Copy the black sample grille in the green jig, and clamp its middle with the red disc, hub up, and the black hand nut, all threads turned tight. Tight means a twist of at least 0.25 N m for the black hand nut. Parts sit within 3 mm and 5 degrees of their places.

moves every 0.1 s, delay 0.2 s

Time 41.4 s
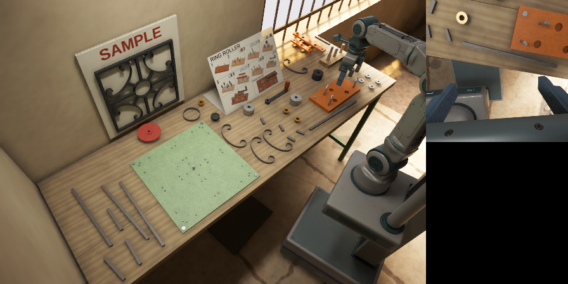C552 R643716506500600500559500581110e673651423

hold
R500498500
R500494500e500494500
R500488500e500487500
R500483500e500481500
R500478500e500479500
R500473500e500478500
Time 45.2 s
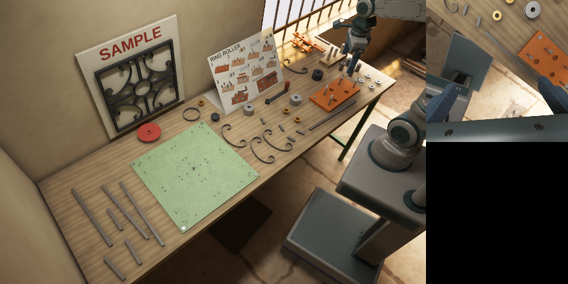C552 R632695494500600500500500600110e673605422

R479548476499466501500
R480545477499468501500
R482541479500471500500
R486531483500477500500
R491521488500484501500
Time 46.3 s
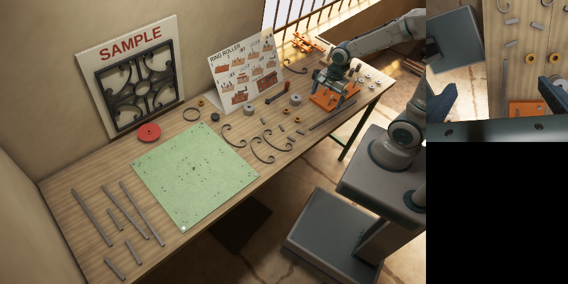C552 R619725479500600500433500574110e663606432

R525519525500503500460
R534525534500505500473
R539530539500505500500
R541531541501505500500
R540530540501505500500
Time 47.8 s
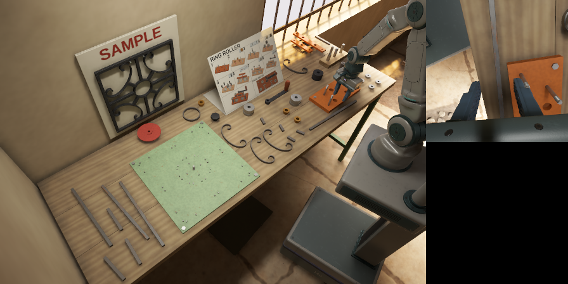C552 R651749509500600500443499582041e660615462

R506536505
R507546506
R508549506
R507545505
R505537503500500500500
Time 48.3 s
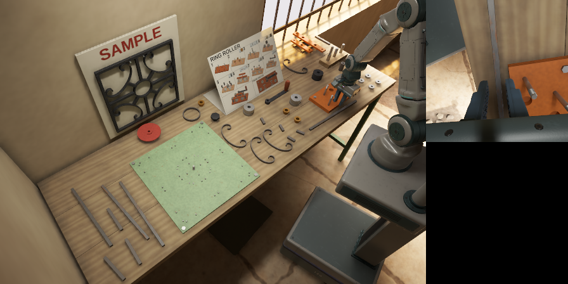C552 R653765511500600500443500582022e658626479

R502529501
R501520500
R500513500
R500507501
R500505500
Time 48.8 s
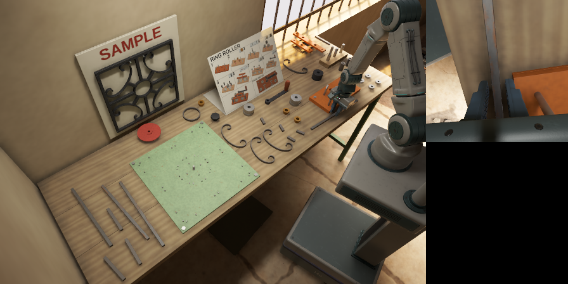C552 R655781512500600500443500582023e658637490

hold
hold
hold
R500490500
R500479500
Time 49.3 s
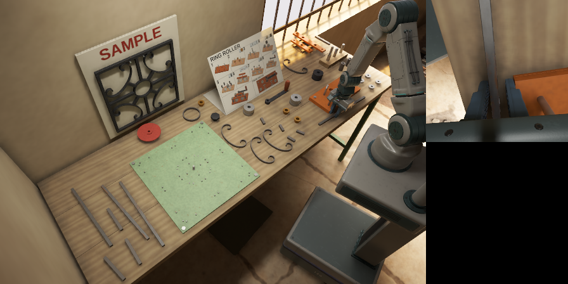C552 R655782512500600500443500582022e658638491

R503465502
R508458505500500500522
R518457512
R528462518
R539475527
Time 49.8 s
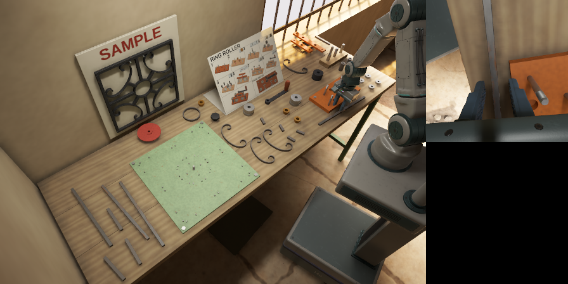C552 R659765514500600500443500582044e663626479

R547487532e525502505
R552497535
R552502536
R549509533
R542514528
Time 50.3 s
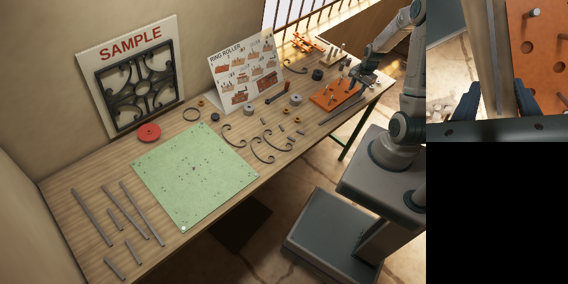C552 R683759530500600500443500582044e677627481

R527519519
R514519510
R504513503
hold
R500500500
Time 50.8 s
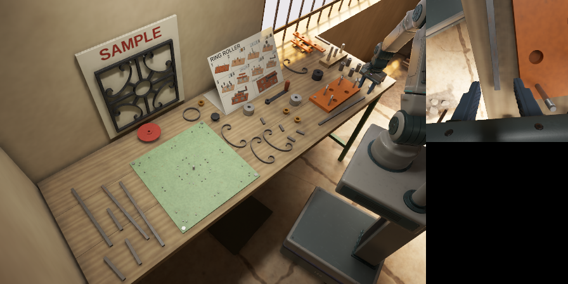C552 R696767539500600500443500582044e685635490

hold
R499500499500500500480
R493502495
R484504489
R473506481
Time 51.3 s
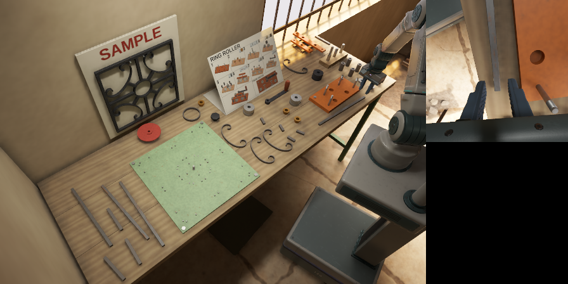C552 R695767538500600500443500582024e685635490

R465508475
R461511471
R461512471
R465513474
R471514478500501500500
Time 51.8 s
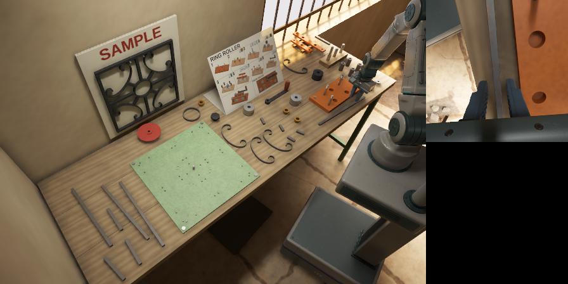C552 R677772526500600500443500582024e675633489

R482517486
R492518494500500500500
R498516498
R499511500
R500507500
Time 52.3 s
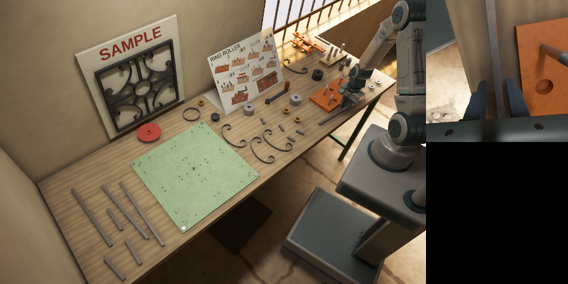C552 R669780519500600500443500583024e669637492

R500504501
hold
hold
hold
R500500499500500500476
hold
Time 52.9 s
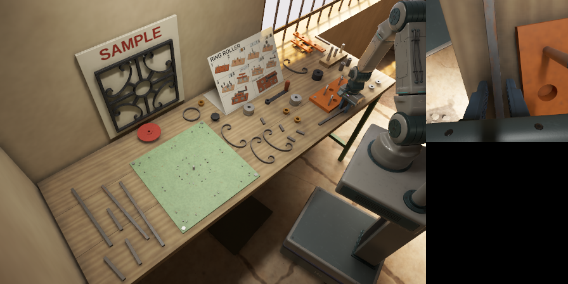C552 R669782520500600500443500582024e669639494

R500500500
hold
R500495500
R500485500
R498471499e495478479
R495458496
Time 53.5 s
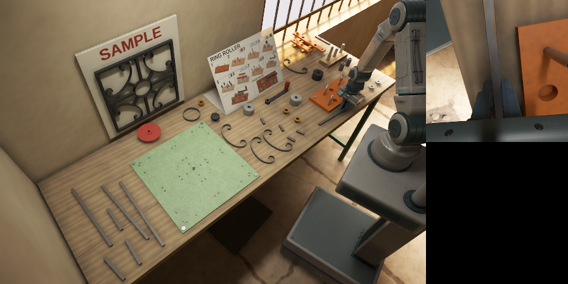C552 R669781519500600500443500582012e669637492

R487454490
R477457482
R466469474
R456483467500499500500
R450495462
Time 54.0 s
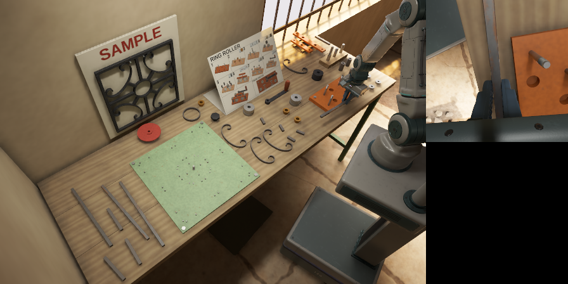C552 R662761514500600501444499583012e662622474

R448500460499499500500
R447502460
R447503460500499500500
R447503459
R447503459e464502475
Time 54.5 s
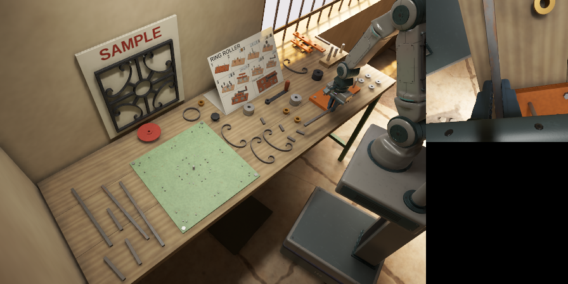C552 R636760495500600500443500582012e646619463

R448503459499499500500e465504473
R448503460e467505472
R448502460500498501500e470507471
R447502460e470507470
R448502460e472509469
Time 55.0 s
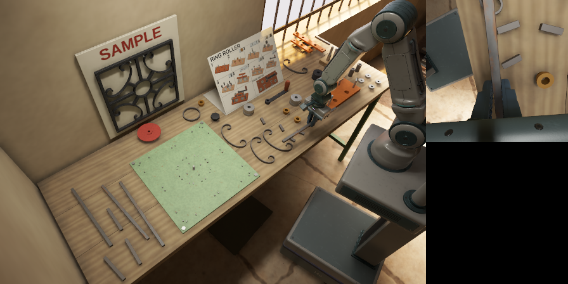C552 R608762475501600500442500581012e628621449

R448502460e474510468
R448502459499499500500
R447502460
R447502460500499501500
R448503460
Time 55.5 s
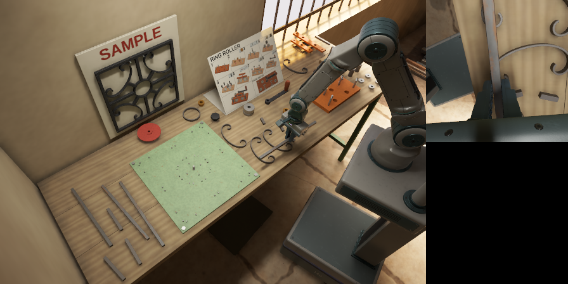C552 R581764454501600500441500581012e613627433

R449502460500499500500
R448502460500499500500e478521470
R447502460e479523471
R448503460500499501500e480525473
R448502460e481527476
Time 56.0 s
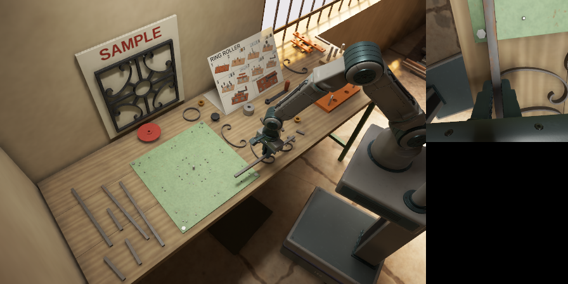C552 R553766434501600500440500580012e602637417

R448502460e481530477
R448502460500499501500e480533479
R449503461e480537481
R451505463499499501500e480541484
R454508466499499501500
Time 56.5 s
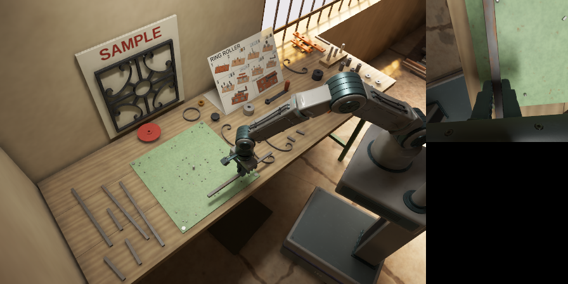C552 R526768413501600501439500579012e591654405

R463512473
R476515483
R489513492
hold
hold
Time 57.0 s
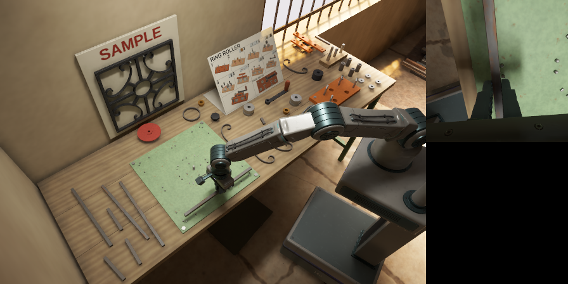C552 R507774400500600500438500578012e584673401

R500498501
hold
hold
R501502501
R501506501
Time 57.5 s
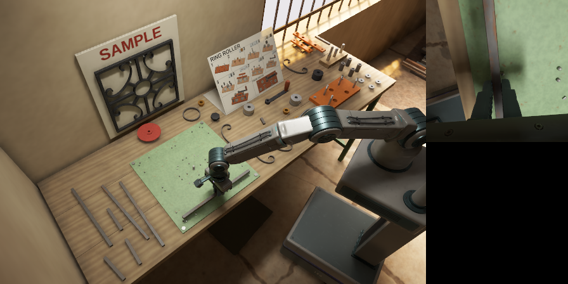C552 R506775399500600500438500579012e584673401

R500508500
R499506500
R500505500
R501504501
R501503500
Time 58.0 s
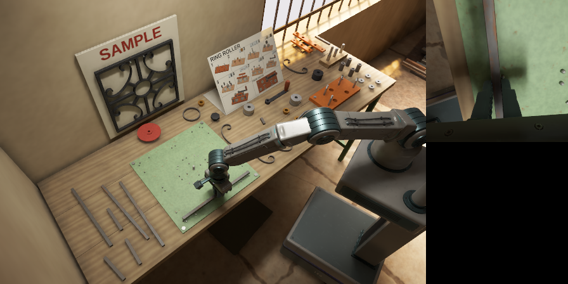C552 R506779399500600500438500579012e583676401

R500502500
R500502501
R500502500
hold
hold
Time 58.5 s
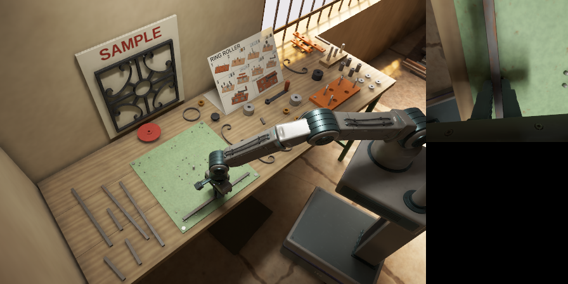C552 R507780399500600500438500578012e583676401

R500503500500500500510
R500503500500500500507
hold
hold
R501496500
R501486500
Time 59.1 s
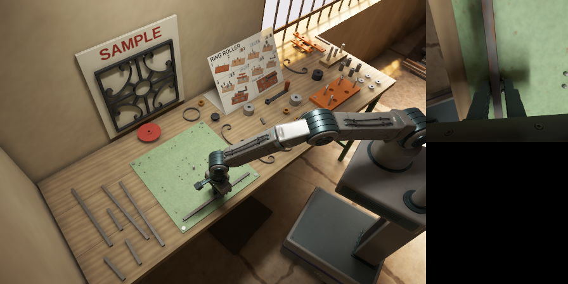C552 R506781400499600500438500579019e583677401

R507477505500501500500
R517475513500503500500
R529478523500506500525
R540485531500509500500
R547492537500510499500
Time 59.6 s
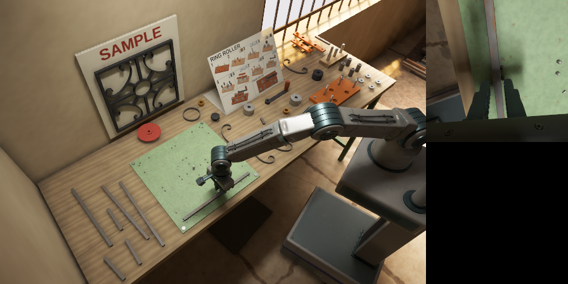C552 R511772403499600500440500580019e587664403

R551496539500510499500e519463511
R552498540500511499500e519466512
R553498540501511500500
R552498541501511500500
R552498540500511499500
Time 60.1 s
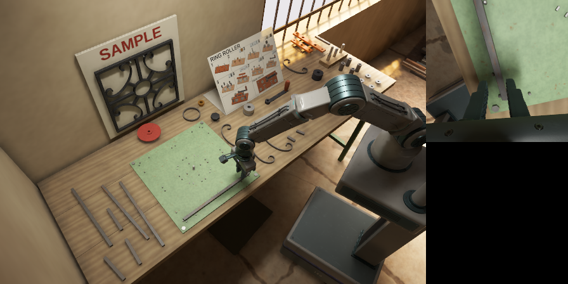C552 R536769421500600500456500590044e597644410

R552498540500511499500
R552498540500511499500
R552498540500510500500
R552498540500511500500
R552498540500511499500
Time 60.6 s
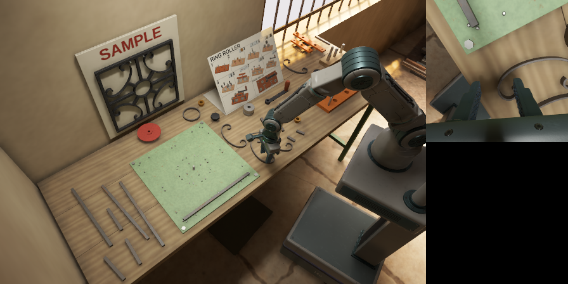C552 R564768442500600500474500597044e606632423

R552498540500511499500
R552499541500511499500e519490532
R553499541500511500500e521491533
R551498539500510500500
R549498538500510500500
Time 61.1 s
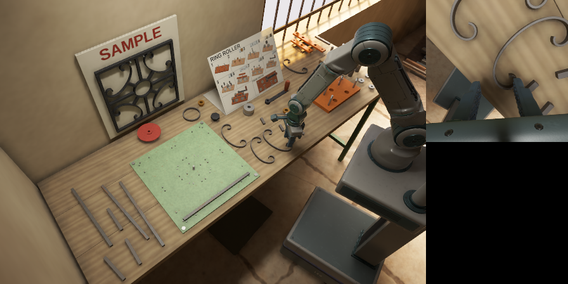C552 R591767462500600500494500600044e617626441

R542499532500509499500
R531499524500506499500
R518499514500503500500
R508500506500502500500
hold
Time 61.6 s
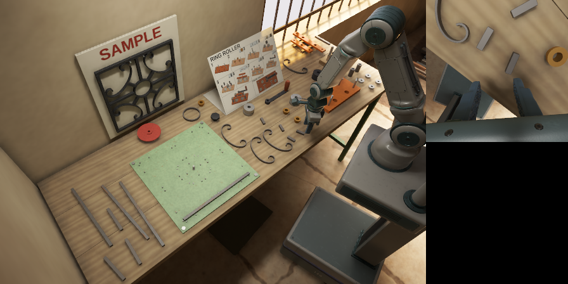C552 R612766478500600500508500600044e627624454

hold
hold
B500500503
B502500512
B504500526
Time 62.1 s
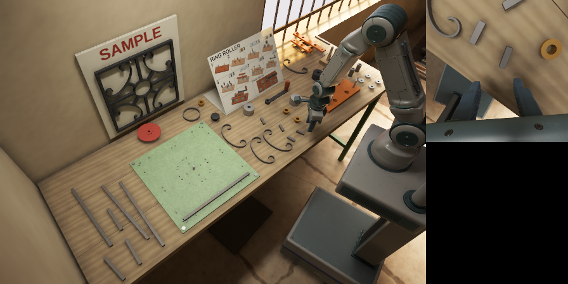C552 R613766479500600500510500600044e627624454

R499500499 B506500541
B507500554
B508501564
B510501571
R500500500500499500500 B511501576
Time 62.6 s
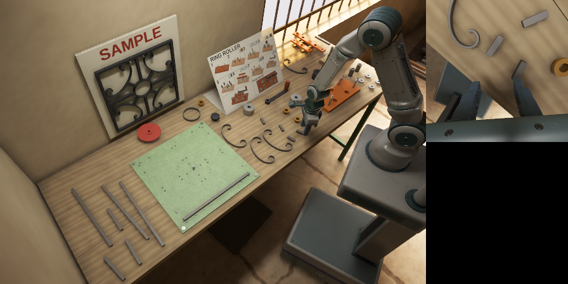C552 R603766470500600500497500600044e619624446

B511501579
B511501580
B510501578
B510501573
B509501565
